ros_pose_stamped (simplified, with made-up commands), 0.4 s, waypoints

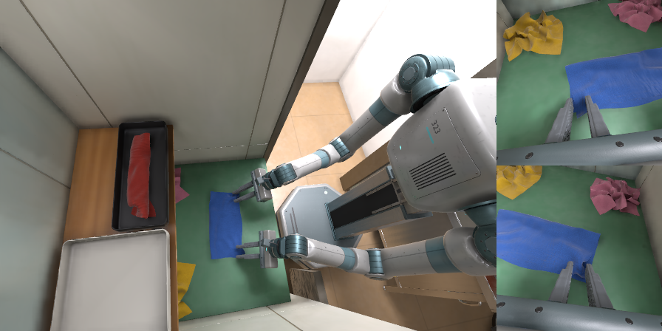R 613 -80 823, 66 5 -75, 7 -100 0, 26. L 626 148 821, 66 -7 -74, -11 -99 0, 26. Base. Camera 723 210 1850, -16 -38 -91, -98 14 12
right_pose: {position: {x: 0.6128, y: -0.0800, z: 0.8225}, orientation: {x: -0.934, y: -0.032, z: -0.356, w: 0.014}}
right_gripper: {position: 0.0258}
left_pose: {position: {x: 0.6262, y: 0.1482, z: 0.8214}, orientation: {x: 0.933, y: -0.051, z: 0.357, w: 0.021}}
left_gripper: {position: 0.0259}
base: {forward: 0.0000, left: 0.0000, turn_left: 0.000}

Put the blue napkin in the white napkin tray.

right_pose: {position: {x: 0.5983, y: -0.0863, z: 0.8538}, orientation: {x: -0.934, y: -0.032, z: -0.356, w: 0.014}}
left_pose: {position: {x: 0.6239, y: 0.1428, z: 0.8479}, orientation: {x: 0.933, y: -0.049, z: 0.356, w: 0.020}}
base: {forward: 0.0001, left: -0.0001, turn_left: 0.000}
